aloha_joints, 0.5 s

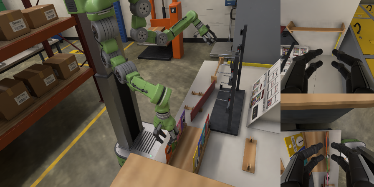R joints 32 -6 74 32 137 124 -75, 470 -437 156, 0 0 -100, -100 0 0, 20, tips 18 -18 147, 18 18 146, -18 18 146, -18 -18 146. L joints 54 -15 66 59 63 -102 -108, 483 530 229, 64 0 -77, 0 100 0, 24, tips 19 20 147, 18 -20 147, -18 -20 147, -18 20 147. Torso joints 760. Base. Camera 761 -995 863, -47 68 -56, 87 46 -17
[0.945, -0.257, 1.150, 1.034, 1.104, -1.786, -1.880, 0.19, 0.019, 0.020, 0.147, 0.018, -0.020, 0.147, -0.018, -0.020, 0.147, -0.018, 0.020, 0.147, 0.552, -0.111, 1.288, 0.563, 2.387, 2.162, -1.306, 0.16, 0.018, -0.018, 0.147, 0.018, 0.018, 0.146, -0.018, 0.018, 0.146, -0.018, -0.018, 0.146, 0.760, 0.000, 0.000, 0.000]

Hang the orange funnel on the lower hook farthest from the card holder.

[0.945, -0.257, 1.150, 1.034, 1.105, -1.786, -1.880, 0.19, 0.019, 0.020, 0.147, 0.018, -0.020, 0.147, -0.018, -0.020, 0.147, -0.018, 0.021, 0.146, 0.556, -0.087, 1.181, 0.581, 2.454, 2.058, -1.250, 0.16, 0.018, -0.018, 0.147, 0.018, 0.018, 0.146, -0.018, 0.018, 0.146, -0.018, -0.018, 0.146, 0.760, 0.000, 0.000, 0.000]
